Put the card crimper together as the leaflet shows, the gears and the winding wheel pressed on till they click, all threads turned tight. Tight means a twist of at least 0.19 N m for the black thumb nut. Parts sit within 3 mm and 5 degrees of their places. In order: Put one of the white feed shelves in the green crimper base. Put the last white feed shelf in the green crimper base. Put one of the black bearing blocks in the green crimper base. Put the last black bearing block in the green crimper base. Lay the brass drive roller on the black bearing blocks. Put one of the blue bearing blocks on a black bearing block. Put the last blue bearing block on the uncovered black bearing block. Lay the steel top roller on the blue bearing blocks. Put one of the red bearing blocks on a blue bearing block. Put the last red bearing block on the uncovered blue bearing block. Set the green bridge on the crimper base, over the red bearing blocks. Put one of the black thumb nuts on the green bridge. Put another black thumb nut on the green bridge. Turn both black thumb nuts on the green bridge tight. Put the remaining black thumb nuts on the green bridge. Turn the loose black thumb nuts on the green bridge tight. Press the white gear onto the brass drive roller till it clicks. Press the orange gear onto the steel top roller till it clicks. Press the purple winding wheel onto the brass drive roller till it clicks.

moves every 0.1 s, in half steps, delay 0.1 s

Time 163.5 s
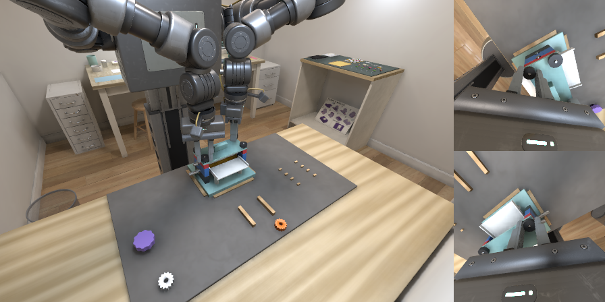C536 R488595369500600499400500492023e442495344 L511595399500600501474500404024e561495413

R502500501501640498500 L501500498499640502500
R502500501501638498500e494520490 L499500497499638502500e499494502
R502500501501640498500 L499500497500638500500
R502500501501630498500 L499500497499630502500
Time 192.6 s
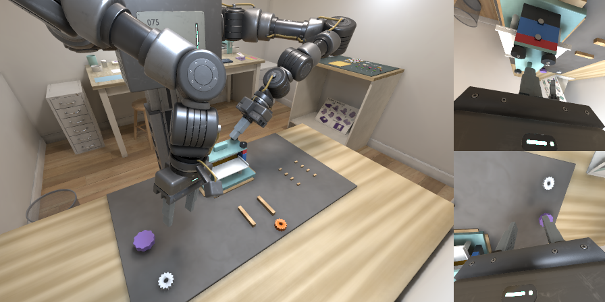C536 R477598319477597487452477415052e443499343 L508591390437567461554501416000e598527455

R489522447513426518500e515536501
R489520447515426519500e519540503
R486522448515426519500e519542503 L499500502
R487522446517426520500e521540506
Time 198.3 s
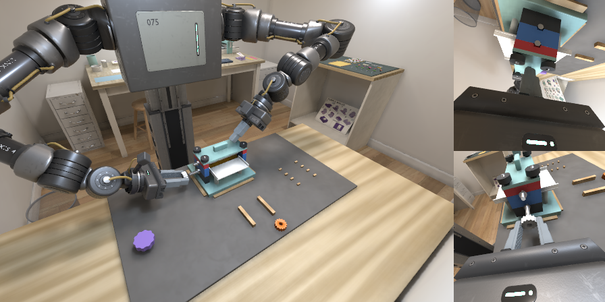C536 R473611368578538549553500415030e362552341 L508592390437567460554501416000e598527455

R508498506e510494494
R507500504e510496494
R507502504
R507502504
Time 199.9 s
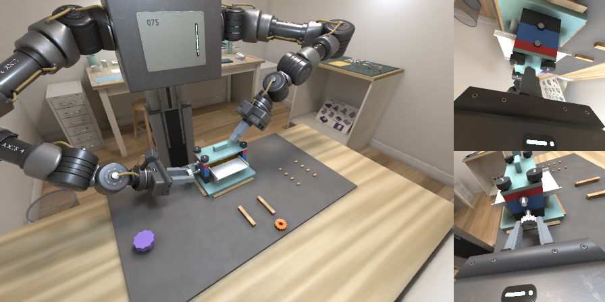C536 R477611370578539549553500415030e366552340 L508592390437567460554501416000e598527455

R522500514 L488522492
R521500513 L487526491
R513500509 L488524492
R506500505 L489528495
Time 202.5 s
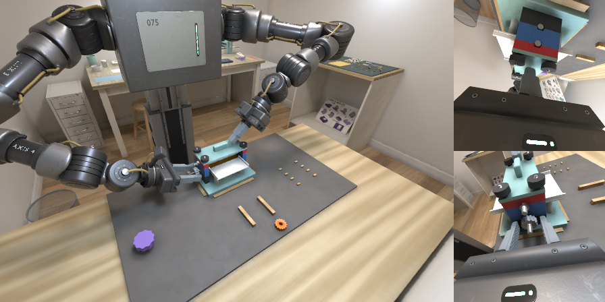C536 R481611373578539549554500416044e370554339 L507593389437567460554501416000e598528455

R479494487 L500490500
R473470478503502504500 L502490501
R480432478507504508500 L503498504
R502404479517510515497
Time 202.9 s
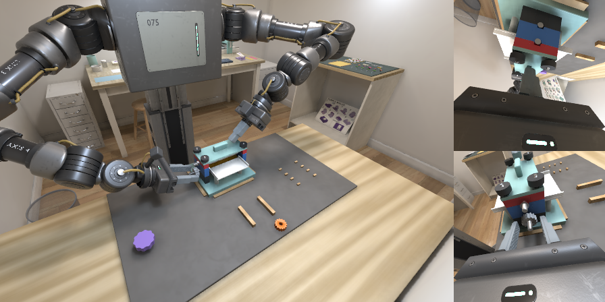C536 R478609371578539549553501415044e367552339 L508592389437567460554501416000e598527455

R524402479527520527500e508442479 L503504504
R544424475537528537500
R553458471545534545500
R557486468550536548500
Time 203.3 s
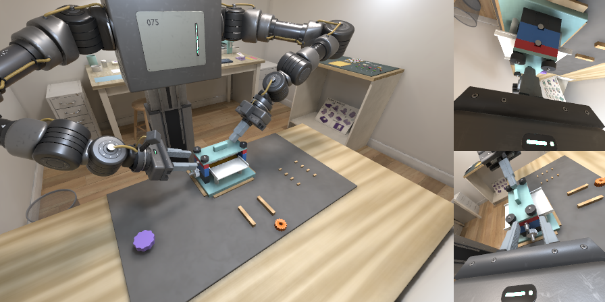C536 R482591366576545547539526412041e369541335 L508592390437567460554501416000e598528455

R557500466552538549500
R559504467549540549500
R558508469547542549500
R558508469545544548500
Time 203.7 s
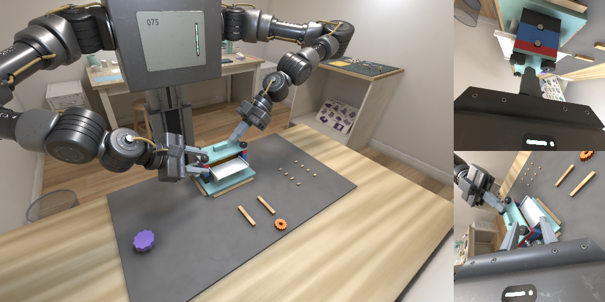C536 R492591361573552545509557419041e379540332 L508592390437567460554501416000e598528455

R557508468546546546500
R557506466545548548500e578486492
R557508468544550547500e579484495
R557510468542552546500
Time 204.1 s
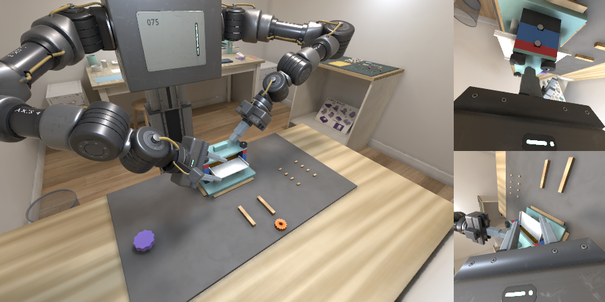C536 R504593354567562541462576447041e397538330 L508592390437567460554501416000e598528455

R557514468541552543500
R557516468541554543500 L500500500
R557520468539556542500
R557522468537558541500
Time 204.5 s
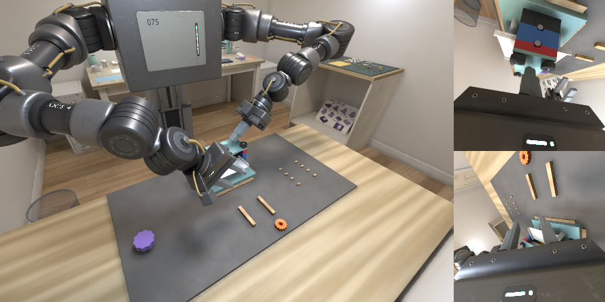C536 R514595348561570537429569486041e413537331 L508592390437567460554501416000e598528455

R557522468536558540500
R557522468536558540500
R557522466534560540500
R557524468532562539500
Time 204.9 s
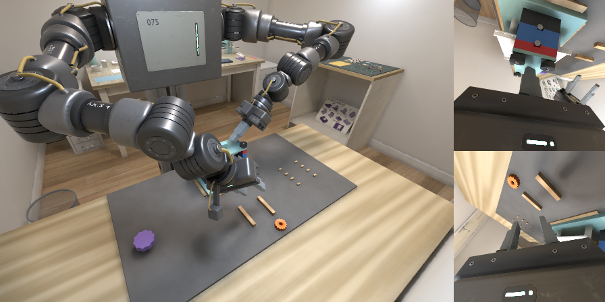C536 R524599342556576534417550524041e425537334 L508592390437567460554501416000e598528455

R557524468530562538500
R553524471528560537500
R548522473524556532500e624474574
R541520476521550529500e626474593
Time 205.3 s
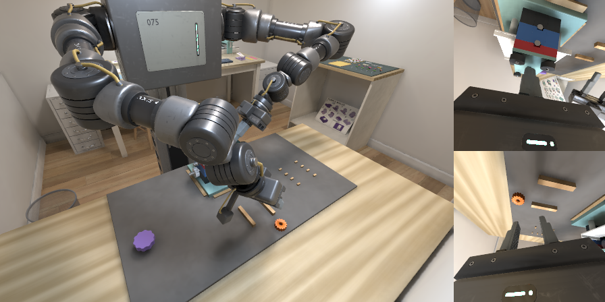C536 R534604337548582530426521564041e446535344 L508592390437567460554501416000e598528455

R533514479516540522500e606488592
R525504481510528516500
R513500487504516509500
R505500494
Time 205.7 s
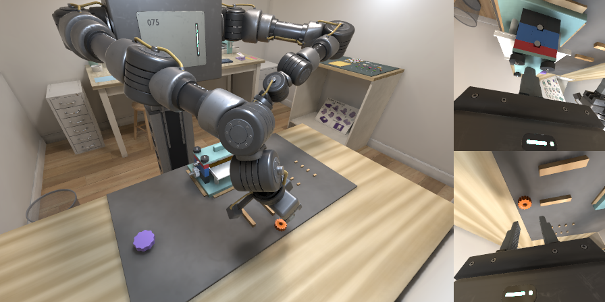C536 R541607333543586528444501583041e466532360 L508592390437567460554501416000e598528455

hold
R500502500
hold
R500508500
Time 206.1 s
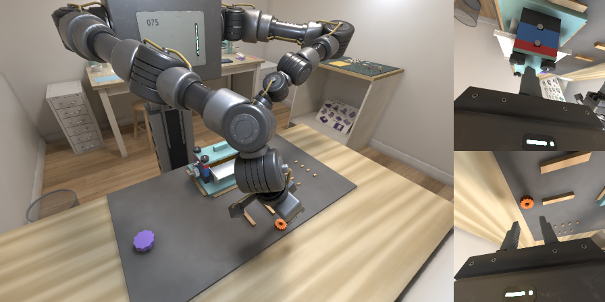C536 R541607332542587527446500584041e468533361 L508592390437567460554501416000e598528455

R500522500e492510494
R497542501e487520491
R497558501498500499500e490530493
R497560501e493536501
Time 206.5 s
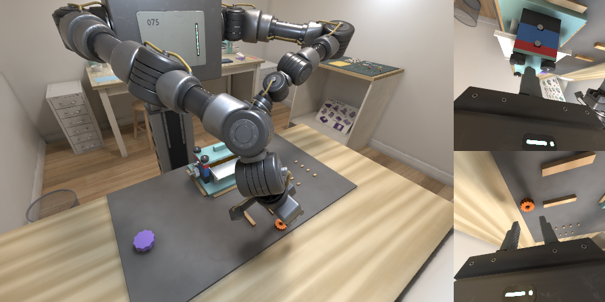C536 R542610332542587527446500584041e467534360 L508592390437567460554501416000e598528455

R500546500e497532505
R500530500500500500500e502522505
R500516500e502514505
R500508500e501508503
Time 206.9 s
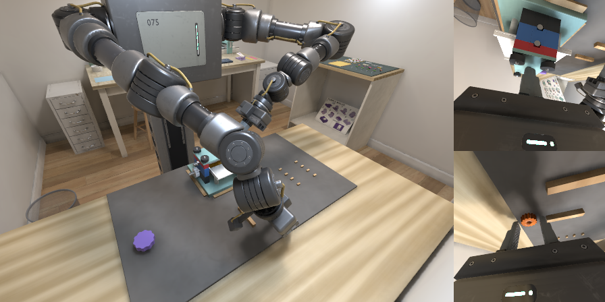C536 R541619333542587526446500584041e466540361 L508592390437567460554501416000e598528455

Re502502501
R501502498500500500460
hold
hold
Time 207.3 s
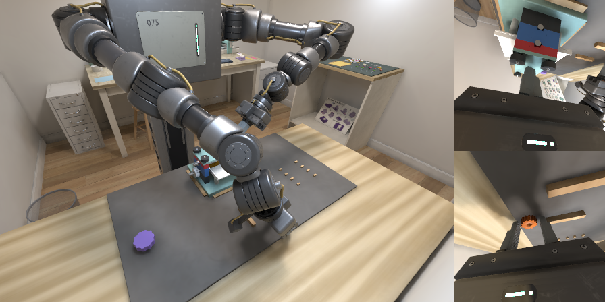C536 R541620332542587527446500584039e466541362 L508592390437567460554501416000e598528455

hold
hold
hold
R499494502498498499500
R496478503496496498500
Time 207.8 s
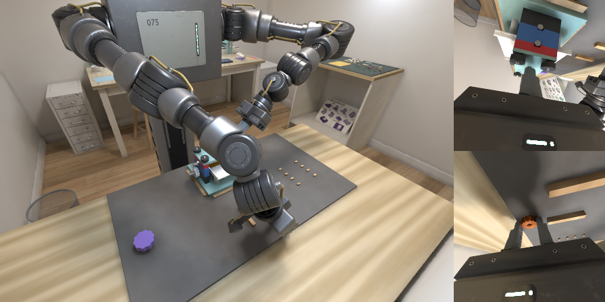C536 R541620332542587527446500584029e466541362 L508592390437567460554501416000e598528455

R487464507494488495500
R473454513487472487500
R461454520481458479500
R452454523474446471500
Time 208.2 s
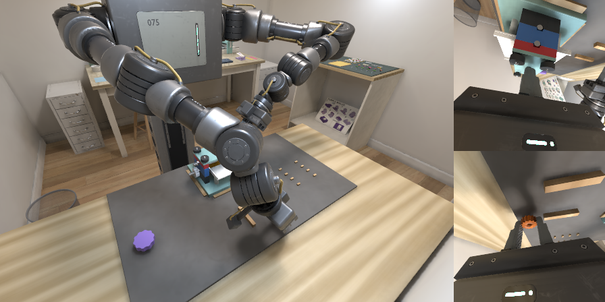C536 R540615334543586526440506580029e460534353 L508592390437567460554501416000e598528455

R445462528472440468500
R443468534470436467500
R442470535468434466500
R442472535468434466500
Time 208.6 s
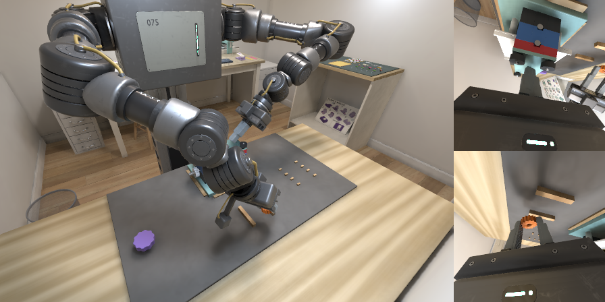C536 R530608338550582528420532550029e439528338 L508592390437567460554501416000e598528455

R441472533466436465500
R441472533466438465500
R441472533464440464500
R443472534463440463500
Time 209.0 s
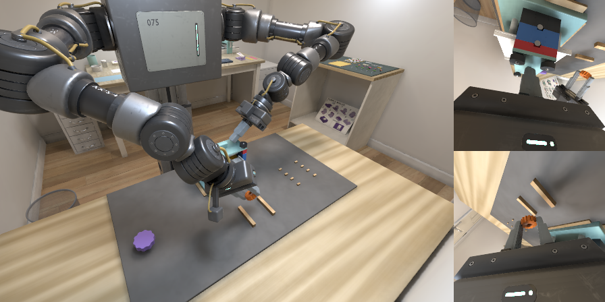C536 R519603345555577532418557505029e423523332 L508592390437567460554501416000e598528455

R443472534461442462500
R443472532460442460500
R441472533460444460500
R441472533458444459500
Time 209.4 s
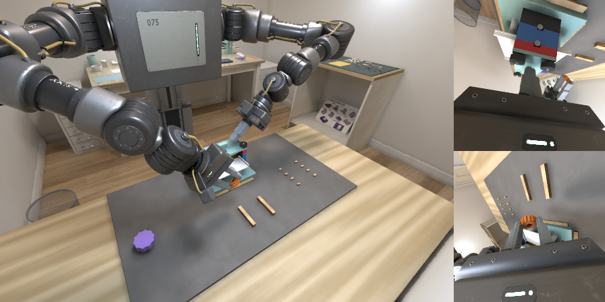C536 R509597351561571535440570462029e409519329 L508592390437567460554501416000e598528455

R441470533457446460500
R441472533455448460500
R442472531455448460500
R442472531454450459500e435484505
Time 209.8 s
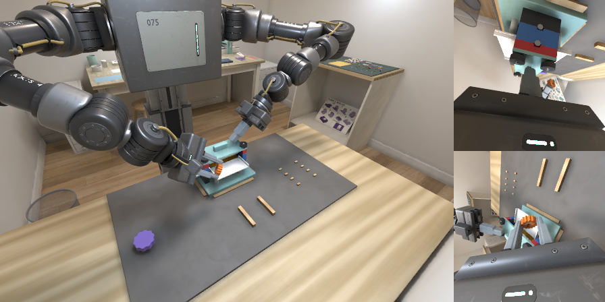C536 R496591357567564539484563424029e392516329 L508592390437567460554501416000e598528455

R443472532454452459500
R443472534453452456500e424498509
R443476534453452456500e418522512
R441494533451452455500e424528513
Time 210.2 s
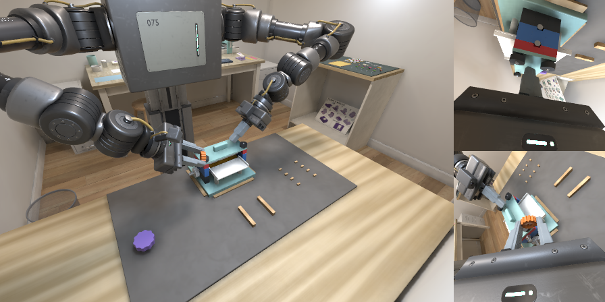C536 R487587363570558541519540410029e383514330 L508592390437567460554501416000e598528455

R442516531453456456500
R457556523465466467500
R475590514480480481500e487578507
R491592504
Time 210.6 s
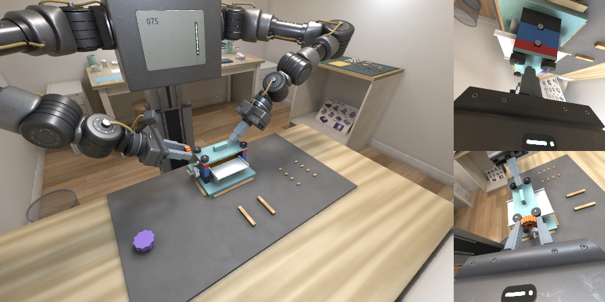C536 R476589368573551545550504414029e370521332 L508592390437567460554501416000e598527455

R497570501496498498500
R500536500498500499500
R499516502
hold
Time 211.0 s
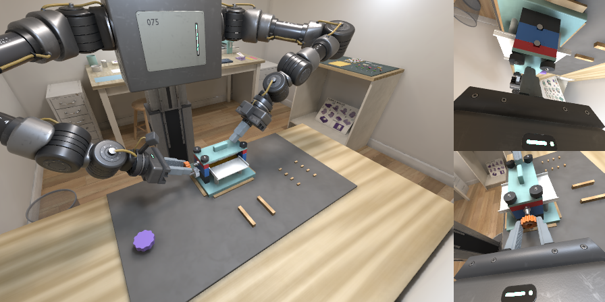C536 R475603369573550546553500416029e371531333 L508592390437567460554501416000e598528455

hold
hold
R504498502
R508496506
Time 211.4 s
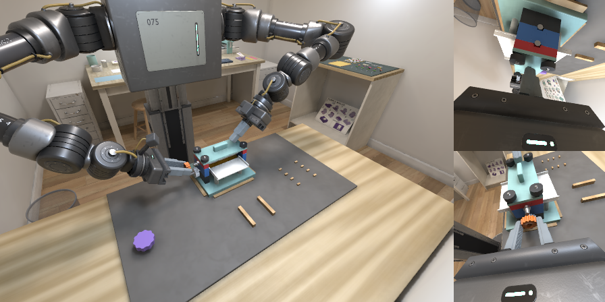C536 R475603369573550546553500415029e372532333 L508592390437567460554501416000e598528455

R512496508
R512496508
R510498507
R508498506
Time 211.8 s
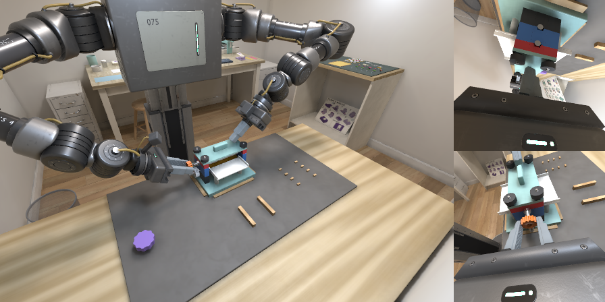C536 R477603370573550546553500415029e373532332 L508592390437567460554501416000e598528455

R506500505
R505502503
R507502504
R507502504
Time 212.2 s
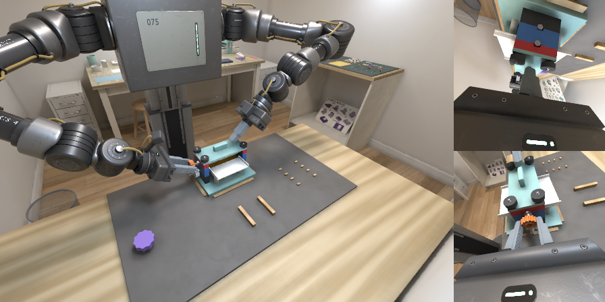C536 R478603371573550546553500415029e374532332 L508592390437567460554501416000e598528455

R507500504
R504498504
hold
hold
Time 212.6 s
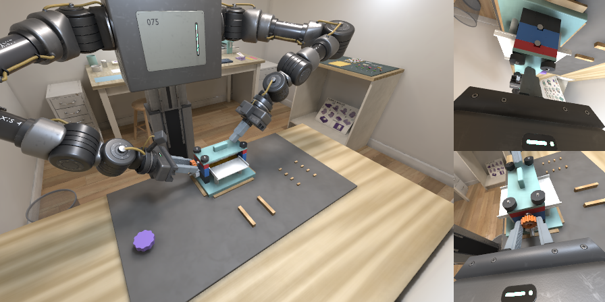C536 R479603372573550546553500415029e376533332 L508592390437567460554501416000e598528455

R502500501
hold
hold
L496506498
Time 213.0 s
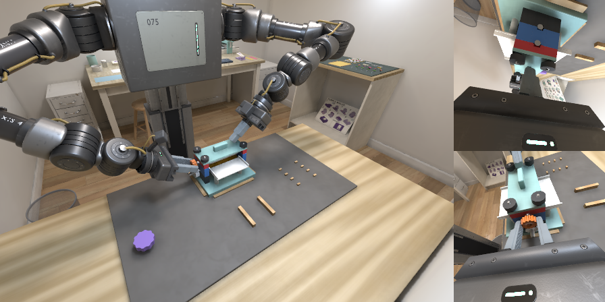C536 R480603372573550546553500415029e376533332 L508592390437567460554501416000e598528455

R502500501 L491514495
L488522494
L487526491
L488524492
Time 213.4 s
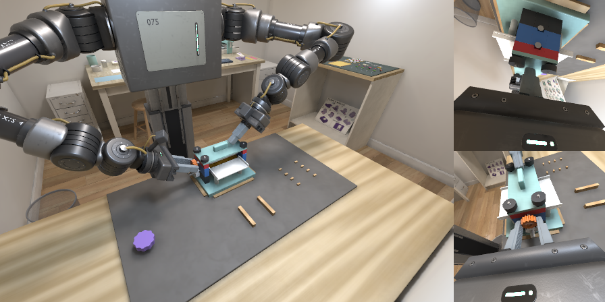C536 R480603372573550546553500415029e376533332 L507594389437567460554501416000e598529454

R502500501 L488528494
R500500500 L497500496500500500510
L501500498500500500505
hold
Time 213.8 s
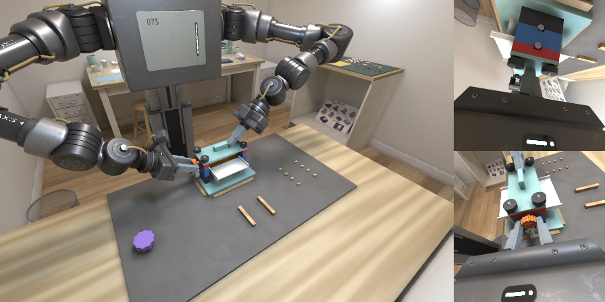C536 R480603372573550546553500415029e376533332 L506595388437566460554500416000e597530453

hold
hold
hold
L497506501
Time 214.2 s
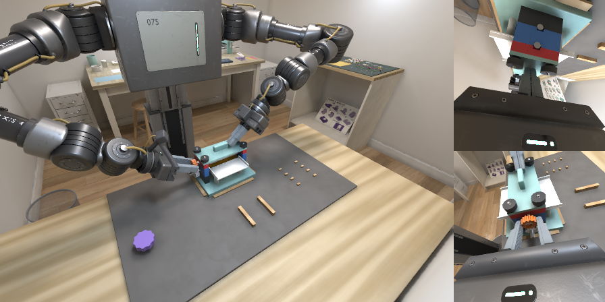C536 R480603372573550546553500415029e376533332 L506595388437566460554500416000e597530453

L496510500
L494516499501500498500
R502500501 L494520499
R507500504
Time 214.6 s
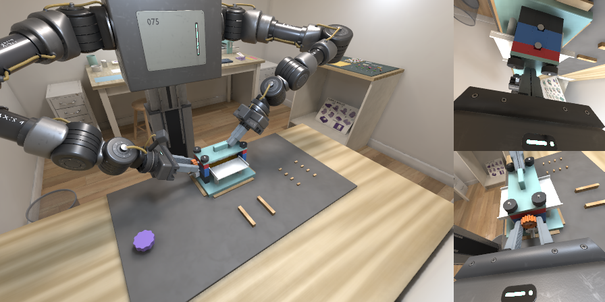C536 R480603372573551546553500415029e376533332 L506595388437566459554500416000e597531453

R516500508 L495520497
R520498510
R524498514
R524498514
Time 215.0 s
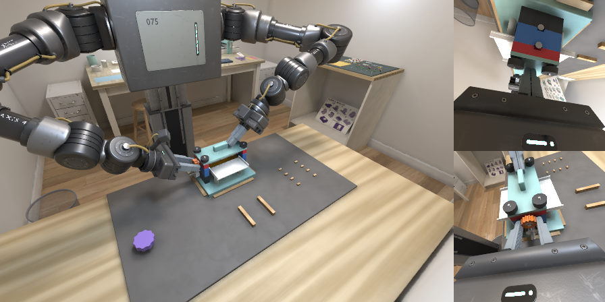C536 R481603373573551545553500415029e377533331 L506595388437566459554499416000e597531454

R522498514
R513498509 L497512501
R505498503 L503502504
R496498498 L506494505
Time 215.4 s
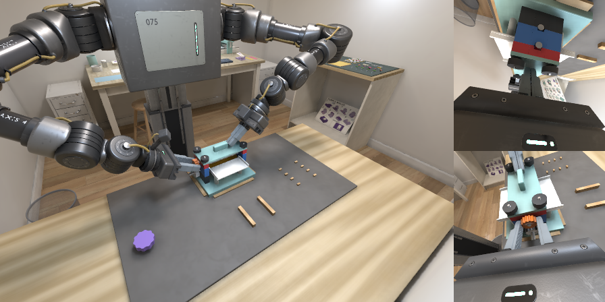C536 R481603373573551545553500415029e377533331 L506595389437566460554500416000e597531454

R490498493 L510486507
R488498494 L506484505
hold
hold
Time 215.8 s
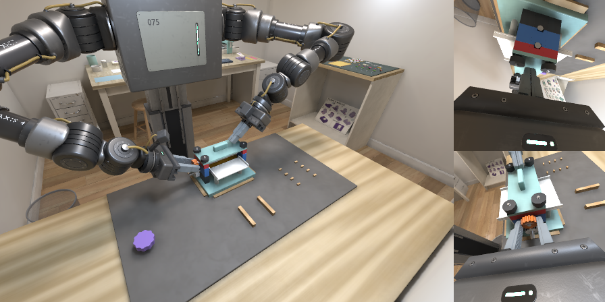C536 R480603372573551546553500415029e376533332 L508593390437567460554500416000e598529455

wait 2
L498500499
hold
L496500498
hold
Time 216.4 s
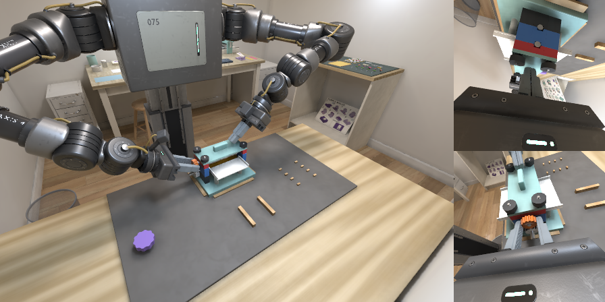C536 R480603372573550546553500415029e376533332 L508593390437567460554500416000e598529455

hold
hold
R498500499
R502500501500500500514
R504498502
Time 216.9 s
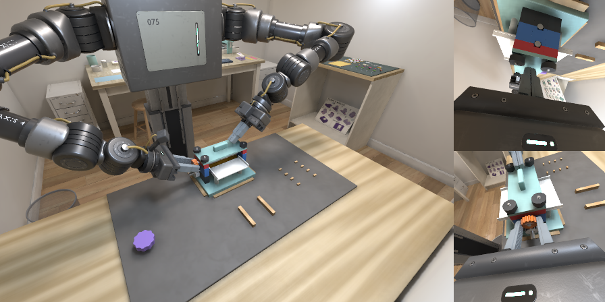C536 R480603372573550546553500415029e376533332 L507593389437567460554500416000e598529455

hold
R501500503
R497500501
R488500494499500502500 L500494500
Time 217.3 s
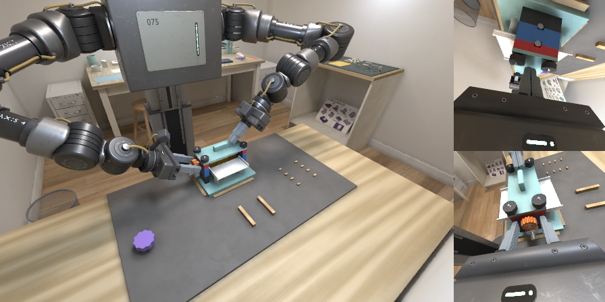C536 R481603373573550546553500415043e376533332 L507593389437567460554500416000e598529455

R474498480497500505500 L500488500
R462500456488500519500 L502492501
R456504433478500534527e506426492 L504500504
R457508416468500549500e536402487 L504506504e504500506
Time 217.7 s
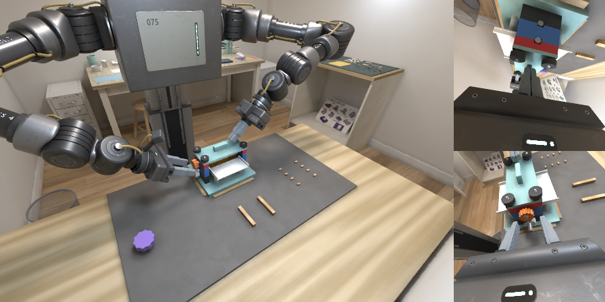C536 R476603368569557544553500415043e374530332 L507591389437567460554500416000e598528455

R463510409463500560500e564400485
R466512409461500563500e584416489
R465508406460500565500e596422492
R462506407459500562500e614428500
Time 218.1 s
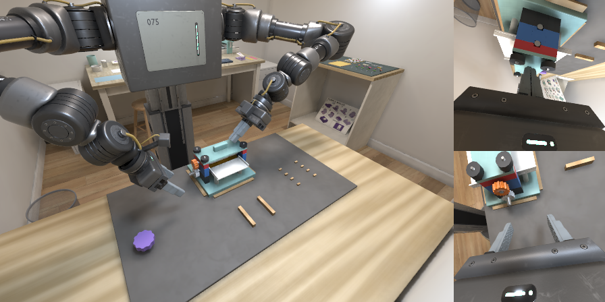C536 R469605351543586527553500415070e383514330 L508592390437567460554500416000e598528456

R460504406459500564500e619440504
R460502406459500564500e627458510
R462500407460500565500
R466496409462500562500
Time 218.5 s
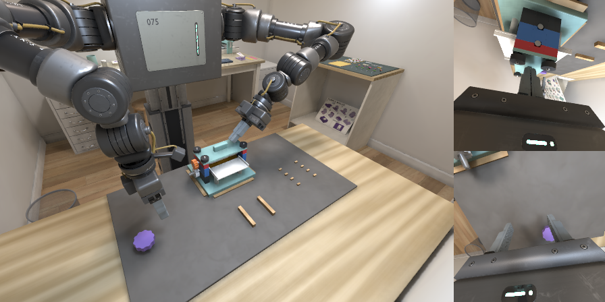C536 R460605331500600500553500415070e409502331 L508592390437567460554500416000e598528455

R466494416464500558500
R473494437471498544500
R481494457480498530500
R489498477487500516500
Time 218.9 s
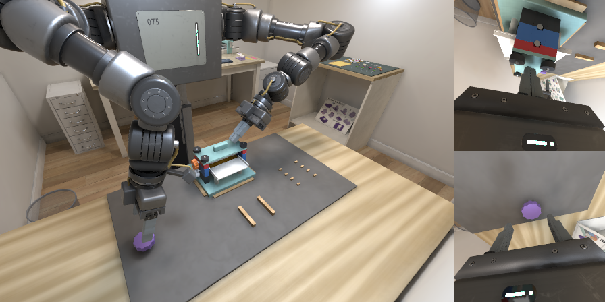C536 R456604320473595483553500415070e426500335 L508592390437567460554500416000e598528455

R496500491495500506500
hold
hold
hold
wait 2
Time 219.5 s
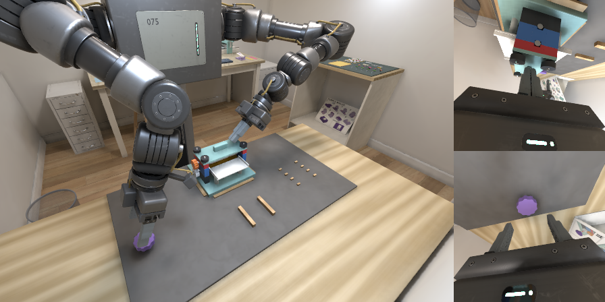C536 R455604318469593480554500416070e430501336 L508592390437567460554500416000e598528455

hold
L502500501
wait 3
R500514500
R500532500
